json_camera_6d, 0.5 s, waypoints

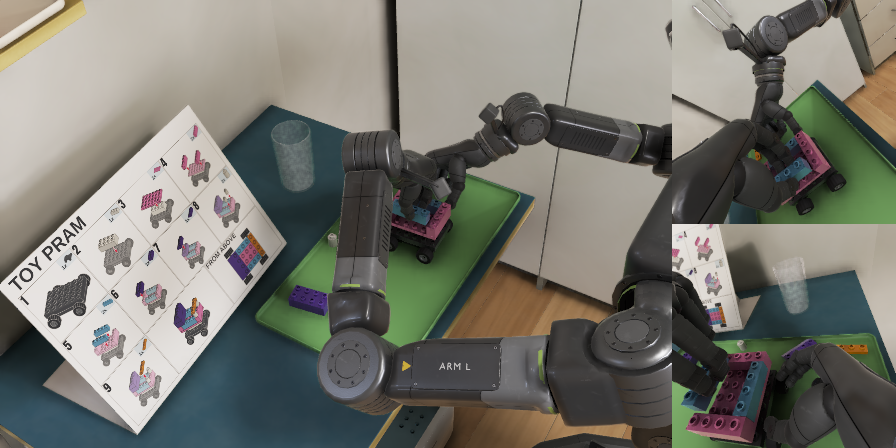R 161 -32 1403, -36 93 3, -78 -32 54, 45, tips 15 16 124, 24 76 125, 6 76 125, -10 40 66, -21 39 59. L 128 -26 1311, 3 66 75, -57 63 -53, 10, tips 16 -34 124, 23 -60 125, 6 -58 125, -10 -43 56, -22 -42 51. Base. Camera 1034, -8 -70 -71
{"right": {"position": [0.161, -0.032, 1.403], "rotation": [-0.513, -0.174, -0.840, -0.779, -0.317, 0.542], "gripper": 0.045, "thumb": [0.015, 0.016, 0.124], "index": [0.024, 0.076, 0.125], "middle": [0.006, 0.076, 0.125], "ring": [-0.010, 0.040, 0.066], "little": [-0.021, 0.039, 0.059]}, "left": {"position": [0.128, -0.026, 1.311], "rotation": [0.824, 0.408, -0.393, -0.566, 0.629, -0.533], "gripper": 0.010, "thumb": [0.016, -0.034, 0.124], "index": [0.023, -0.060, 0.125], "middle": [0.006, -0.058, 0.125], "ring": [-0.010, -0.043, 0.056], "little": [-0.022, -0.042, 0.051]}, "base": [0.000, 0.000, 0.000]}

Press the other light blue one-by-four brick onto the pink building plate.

{"right": {"position": [0.162, -0.029, 1.407], "rotation": [-0.515, -0.165, -0.841, -0.780, -0.317, 0.540], "gripper": 0.045, "thumb": [0.006, 0.016, 0.124], "index": [0.023, 0.077, 0.126], "middle": [0.006, 0.076, 0.125], "ring": [-0.010, 0.040, 0.066], "little": [-0.021, 0.039, 0.059]}, "left": {"position": [0.129, -0.022, 1.314], "rotation": [0.822, 0.410, -0.395, -0.568, 0.628, -0.531], "gripper": 0.000, "thumb": [0.017, -0.055, 0.116], "index": [0.022, -0.050, 0.121], "middle": [0.005, -0.047, 0.120], "ring": [-0.010, -0.043, 0.056], "little": [-0.022, -0.042, 0.051]}, "base": [0.000, 0.000, 0.000]}
